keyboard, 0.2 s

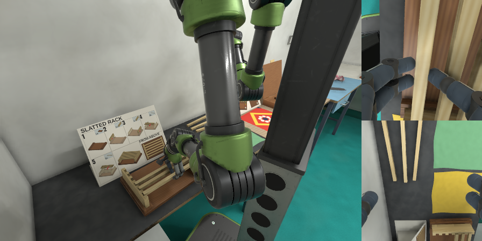R 230 341 1135, 0 100 0, 68 0 -74, 105, tips 0 -62 146, 12 60 147, -12 60 147. L -42 636 605, 2 100 -4, -65 4 76, 13, tips 0 15 144, 12 -16 146, -12 -16 146. Base. Camera 734, -1 51 86, 100 2 0

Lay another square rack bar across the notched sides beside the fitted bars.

R> x20 thumb 0 7 1 index 0 -7 1 middle 0 -7 1 L> z3
